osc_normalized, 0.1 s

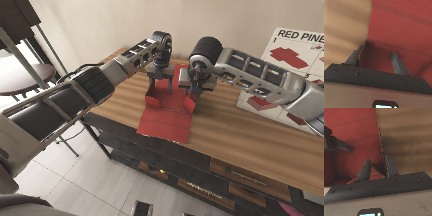R 514 -25 934, 44 0 -90, 0 -100 0, 37. L 583 118 875, -5 1 -100, 0 -100 -1, 73. Base. Head 11 47. Camera 115 16 1253, 67 14 -73, 20 -98 0

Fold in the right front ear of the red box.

[-0.101, 0.033, 0.042, -0.007, -0.016, 0.185, 0.23, 0.000, 0.000, 0.000, 0.000, 0.000, 0.000, -0.35, 0.000, 0.000, 0.000, 0.000, 0.000]
